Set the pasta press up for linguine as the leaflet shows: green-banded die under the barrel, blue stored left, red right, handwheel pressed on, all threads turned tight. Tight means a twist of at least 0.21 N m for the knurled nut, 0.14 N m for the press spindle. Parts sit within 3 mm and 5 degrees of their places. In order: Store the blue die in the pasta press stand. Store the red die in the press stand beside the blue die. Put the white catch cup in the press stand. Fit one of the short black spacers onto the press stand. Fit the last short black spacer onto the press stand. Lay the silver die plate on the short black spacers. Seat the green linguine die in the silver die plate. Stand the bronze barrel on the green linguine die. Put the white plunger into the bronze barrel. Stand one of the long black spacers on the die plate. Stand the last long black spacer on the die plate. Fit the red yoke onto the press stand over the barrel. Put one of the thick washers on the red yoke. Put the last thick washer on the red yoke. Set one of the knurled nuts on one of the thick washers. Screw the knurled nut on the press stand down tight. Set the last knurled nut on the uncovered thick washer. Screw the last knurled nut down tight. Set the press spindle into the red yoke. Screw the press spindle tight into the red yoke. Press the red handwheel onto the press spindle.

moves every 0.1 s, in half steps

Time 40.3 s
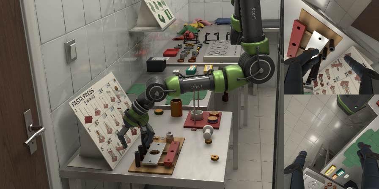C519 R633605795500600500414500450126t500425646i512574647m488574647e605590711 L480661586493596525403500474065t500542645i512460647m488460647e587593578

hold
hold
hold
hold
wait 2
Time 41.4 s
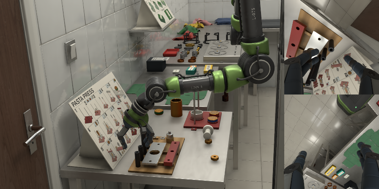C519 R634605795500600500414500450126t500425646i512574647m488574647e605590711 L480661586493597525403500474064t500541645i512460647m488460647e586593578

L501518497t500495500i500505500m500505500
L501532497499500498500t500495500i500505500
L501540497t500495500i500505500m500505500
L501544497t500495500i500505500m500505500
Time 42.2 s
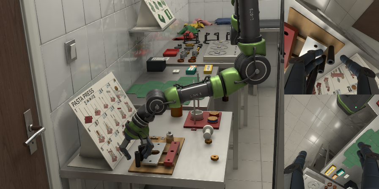C519 R634605795500600500414500450126t500425646i512574647m488574647e605590711 L480673586494597525403500474042t500530645i512471647m488472647e583593578

L501508497t500495500i500506500m500506500
Lt500495500i500506500m500506500
Lt500495500i500506500m500506500
Lt500495500i500506500m500506500
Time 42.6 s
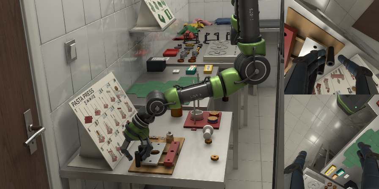C519 R634605795500600500414500450126t500425646i512574647m488574647e605590711 L480673586494597525403500474029t500524645i512478647m488479647e583593578

Lt500495500i500506500m500506500
Lt500495500i500506500m500506500
Lt500495500i500506500m500506500
Lt500495500i500506500m500506500
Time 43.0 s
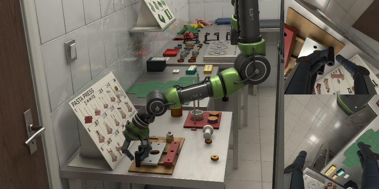C519 R634605795500600500414500450126t500425646i512574647m488574647e605590711 L480673586494597525403500474017t500518645i512484647m488485647e583593578

Lt500495500i500506500m500506500
Lt500495500i500506500m500506500
Lt500501500i500503500m500501500
Lt500495498i500504498m500505498
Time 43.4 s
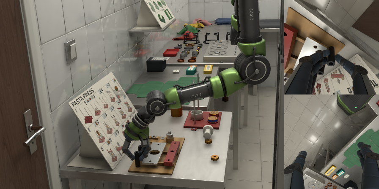C519 R634605795500600500414500450126t500425646i512574647m488574647e605590711 L480673586494597525403500474012t500517646i512488648m488488648e583593578

Lt500490496i500507497m500508496
L499492498t500486494i500510495m500511495
L499478498i500509496
L500458500t500487495i500510496m500511496
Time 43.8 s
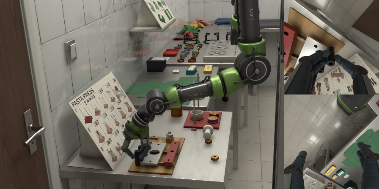C519 R634605795500600500414500450126t500425646i512574647m488574647e605590711 L480671586494597525403500474009t500514645i512488647m488489647e583593578

L502438499t500488495
L511424511
L525420527
L548420553
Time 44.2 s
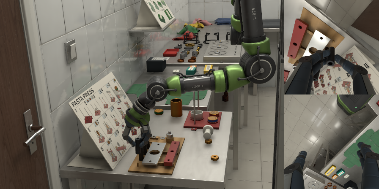C519 R634605795500600500414500450126t500425646i512574647m488574647e605590711 L483659589494597525403500474008t500514645i512488647m488489647e587593578

L568424579501498497500
L583428597
L592434609500498496500
L593438612502498495500
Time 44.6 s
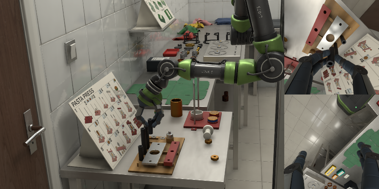C519 R634605795500600500414500450126t500425646i512574647m488574647e605590711 L496647606495597524404501473008t500514645i512488647m488489647e597590571

L593442617502498495500
L590444620504498492500
L589446623504496492500
L587446623504496492500
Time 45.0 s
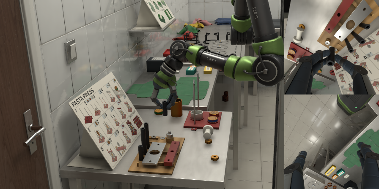C519 R634605795500600500414500450126t500425646i512574647m488574647e605590711 L511637626497597525404505471008t500514645i512488647m488489647e594589560

L587444623
L587440623
L587436623500500500500
L588436625499502503500
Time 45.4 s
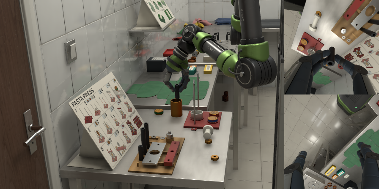C519 R634605795500600500414500450126t500425646i512574647m488574647e605590711 L526627647497597525405505470008t500514645i512488647m488489647e581592561

L588438625498502505500
L586446621496504508500
L582456615498506505500
L570468595498506505500
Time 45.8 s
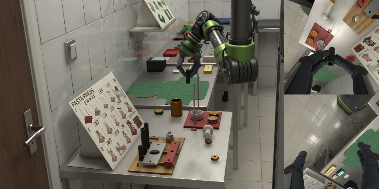C519 R634605795500600500414500450126t500425646i512574647m488574647e605590711 L540619667493597524404500472008t500514645i512488647m488489647e572594577

L551480568
L533490541
hold
L506498504502502499500
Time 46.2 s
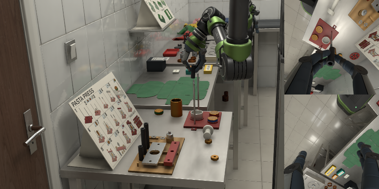C519 R634605795500600500414500450126t500425646i512574647m488574647e605590711 L545617675492597523404499473008t500514645i512488647m488489647e572593586

hold
hold
hold
L501500497500500494500
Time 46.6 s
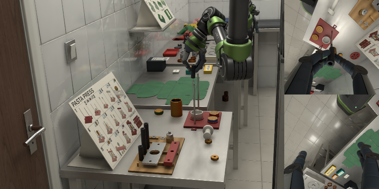C519 R634605795500600500414500450126t500425646i512574647m488574647e605590711 L545617675493597524404499474008t500514645i512488647m488489647e572593586

L501502497501500487500
L499502498501500480500
L499504496501500480500
L499508498501500487500
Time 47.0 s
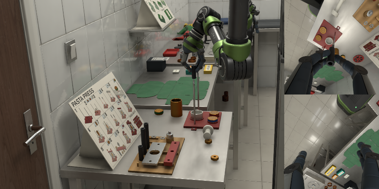C519 R634605795500600500414500450126t500425646i512574647m488574647e605590711 L545618675503597524404509474008t500514645i512488647m488489647e571593586

L501512497
L501516497
L501516497
Lt500489496i500511495m500512494
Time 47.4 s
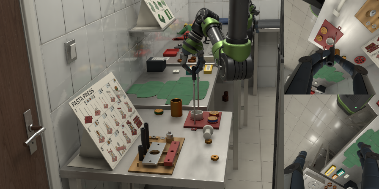C519 R634605795500600500414500450126t500425646i512574647m488574647e605590711 L545620675504597525404511474008t500513644i512488647m488489647e571593586

L500512496
hold
hold
hold
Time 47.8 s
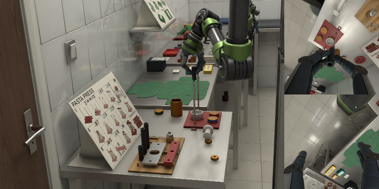C519 R634605795500600500414500450126t500425646i512574647m488574647e605590711 L545620675504597525404511474008t500514644i512488646m488490646e571593585

L500500496i500511496m500510496
L501490497
L501484497500498500500
L499478498
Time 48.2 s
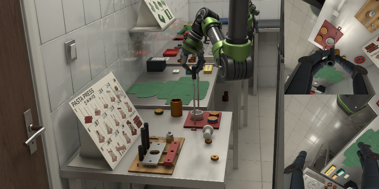C519 R634605795500600500414500450126t500425646i512574647m488574647e605590711 L545619675504597525404511473008t500514645i512488646m488491646e571594586

L499482498500498500500
hold
L501496497
hold
hold
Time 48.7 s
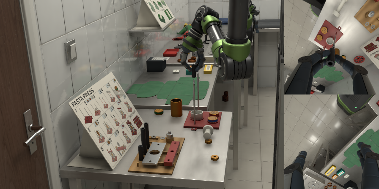C519 R634605795500600500414500450126t500425646i512574647m488574647e605590711 L545617675504597524404511473008t500514645i512488646m488491646e571593587

L501500497497498503500
L502502495493498505500m500508497
L502502495489498506500
L502504495488498507500
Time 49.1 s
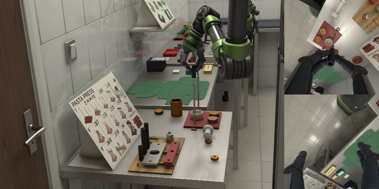C519 R634605795500600500414500450126t500425646i512574647m488574647e605590711 L545617674501598520405507471008t500514645i512488646m488491646e571593588

L503508497
L501512497
L501516497
L500516496
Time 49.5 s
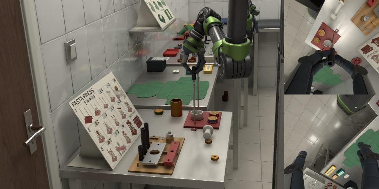C519 R634605795500600500414500450126t500425646i512574647m488574647e605590711 L545620674500598517405505470008t500514645i512488646m488491646e571593589

L501512497
hold
hold
hold
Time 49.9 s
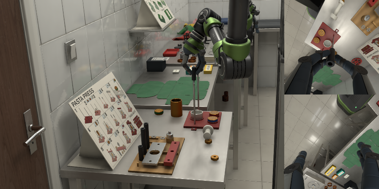C519 R634605794500600500414500450126t500425646i512574647m488574647e605590711 L545620674500598518405505470008t500514645i512488646m488491646e571593589

L501496497
L501490497
L499482498
L499478498
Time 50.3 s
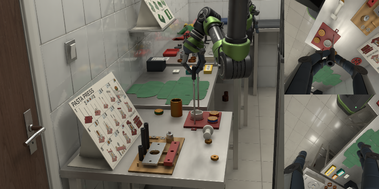C519 R634605795500600500414500450126t500425646i512574647m488574647e605590711 L545619674500598517405505471008t500514645i512488646m488491646e571593589

L501482497
hold
hold
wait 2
L500502500499498498500
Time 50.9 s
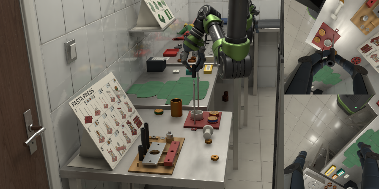C519 R634605795500600500414500450126t500425646i512574647m488574647e605590711 L545617674500598518405505470008t500514645i512488646m488491646e571593590

L498504501497498497500
L498510501
L499514498
L501516497i500512496m500507498
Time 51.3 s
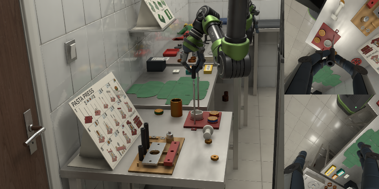C519 R634605795500600500414500450126t500425646i512574647m488574647e605590711 L545618675501599516405506470008t500514645i512488646m488491646e571593591

L501516497
L501512497
hold
hold
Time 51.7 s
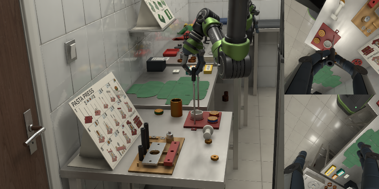C519 R634605795500600500414500450126t500425646i512574647m488574647e605590711 L545621675501599516405506470008t500514645i512488647m488491646e571593590

hold
L501512497
L501528497
L500550496502500499500
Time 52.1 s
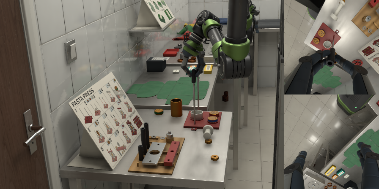C519 R634605795500600500414500450126t500425646i512574647m488574647e605590711 L545624675501599516405506470008t500514645i512488647m488491646e571593589

L500568496507498502500
L502582493524498508500
L503590490539498513500
L505592490539500513500
